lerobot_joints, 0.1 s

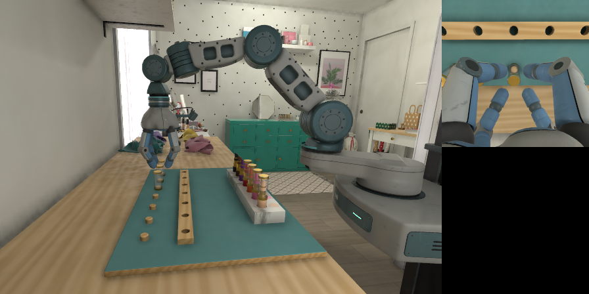R joints 26 -27 37 72 -1 72 -56, 676 -65 103, -1 1 -100, 54 84 0, 38, tips 0 -29 157, 29 0 157, 0 29 157, -29 0 157. Torso joints 484. Base. Camera 466 597 282, 5 -98 -20, -100 -5 2
{"j1.pos": 26.1, "j2.pos": -26.8, "j3.pos": 36.9, "j4.pos": 72.1, "j5.pos": -0.9, "j6.pos": 71.5, "j7.pos": -55.6, "grip.pos": 24, "thumb_x.pos": 0.0, "thumb_y.pos": -28.8, "thumb_z.pos": 157.2, "index_x.pos": 28.7, "index_y.pos": 0.0, "index_z.pos": 157.1, "middle_x.pos": 0.0, "middle_y.pos": 28.6, "middle_z.pos": 157.5, "ring_x.pos": -28.7, "ring_y.pos": 0.0, "ring_z.pos": 157.4, "t1.pos": 483.9, "forward.pos": 0.0, "left.pos": 0.0, "turn_left.pos": 0.0}

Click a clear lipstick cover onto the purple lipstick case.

{"j1.pos": 25.2, "j2.pos": -25.7, "j3.pos": 39.6, "j4.pos": 69.4, "j5.pos": -0.6, "j6.pos": 71.0, "j7.pos": -56.1, "grip.pos": 24, "thumb_x.pos": 0.0, "thumb_y.pos": -29.5, "thumb_z.pos": 157.2, "index_x.pos": 29.2, "index_y.pos": 0.0, "index_z.pos": 157.2, "middle_x.pos": 0.0, "middle_y.pos": 29.4, "middle_z.pos": 157.6, "ring_x.pos": -29.2, "ring_y.pos": 0.0, "ring_z.pos": 157.4, "t1.pos": 484.0, "forward.pos": 0.1, "left.pos": 0.0, "turn_left.pos": 0.0}
